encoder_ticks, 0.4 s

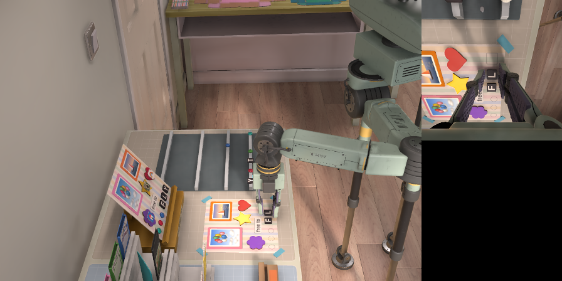R joints -81 97 83 118 81 93 74, 620 156 16, 0 0 -100, -93 37 0, 27. Torso joints 558. Base. Camera 1050 1100 1031, -22 -77 -60, -95 32 -6
1123,3150,2995,3392,2966,3103,2892,27,558,0,0,2048

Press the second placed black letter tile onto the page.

1122,3155,2986,3390,2956,3108,2893,27,558,0,0,2048
